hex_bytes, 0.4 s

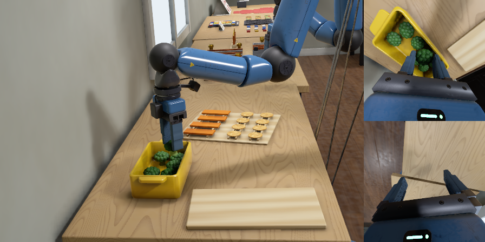R 367 408 1894, -7 99 10, -94 -4 -33, 94. L -58 457 1130, 1 100 0, 48 -1 -88, 44. Base. Camera 568, -2 33 94, 100 7 0

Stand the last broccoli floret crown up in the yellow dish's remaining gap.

8008008008008008000006F756F8028008008008C8800800800
